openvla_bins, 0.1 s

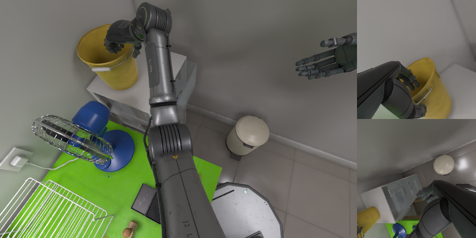R 424 -201 515, -97 14 19, 21 12 97, 114, tips 18 -13 147, 25 124 148, 5 125 149, -15 125 145, -33 123 122. L -200 -271 637, -22 28 93, 84 54 3, 45, tips 18 -24 148, 25 -87 149, 5 -87 149, -15 -87 145, -33 -90 130. Camera 1542, -4 -42 -91

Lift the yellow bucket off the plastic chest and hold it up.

128 128 128 128 128 128 255 128 128 128 128 128 128 128 128 128 128 128 128 128 128 128 127 132 137 128 128 128 101 128 128 128 128 128 128 128 128 128 128 128 128 128 128 128
